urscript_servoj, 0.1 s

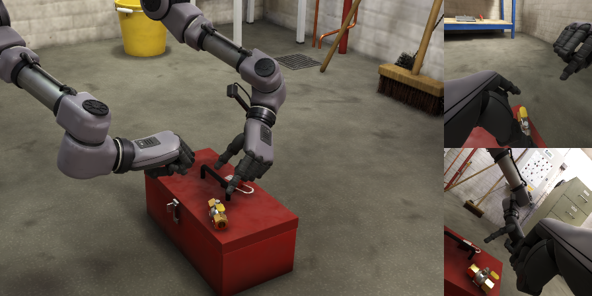R joints -21 0 92 80 -62 -102, 280 -46 308, 24 54 -81, 34 73 59, 0, tips 21 44 80, 20 47 125, 5 43 74, -11 40 66, -27 37 59. L joints -5 -5 78 46 -67 -39, 314 58 259, -38 -48 -79, -82 57 5, 64, tips 15 9 124, 25 -97 127, 5 -43 74, -11 -40 66, -27 -38 59. Torso joints 259. Base. Camera 890 -777 838, -52 73 -45, 81 58 1
servoj([-0.3606, -0.0011, 1.6091, 1.4022, -1.0829, -1.7859]) # right
rq_move(255) # right
set_thumb([0.021, 0.044, 0.080]) # right
set_index([0.020, 0.047, 0.125]) # right
set_middle([0.005, 0.043, 0.074]) # right
set_ring([-0.011, 0.040, 0.066]) # right
set_little([-0.027, 0.037, 0.059]) # right
servoj([-0.0929, -0.0924, 1.3581, 0.8048, -1.1715, -0.6814]) # left
rq_move(86) # left
set_thumb([0.015, 0.009, 0.124]) # left
set_index([0.025, -0.097, 0.127]) # left
set_middle([0.005, -0.043, 0.074]) # left
set_ring([-0.011, -0.040, 0.066]) # left
set_little([-0.027, -0.038, 0.059]) # left
set_torso([0.259])
set_base([0.000, 0.000, 0.0000])

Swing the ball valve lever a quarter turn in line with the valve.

servoj([-0.3605, -0.0008, 1.6078, 1.4031, -1.0821, -1.7878]) # right
set_thumb([0.021, 0.044, 0.081]) # right
set_little([-0.027, 0.038, 0.060]) # right
servoj([-0.1028, -0.0663, 1.4756, 0.8065, -1.2543, -0.6012]) # left
rq_move(84) # left
set_index([0.025, -0.101, 0.125]) # left
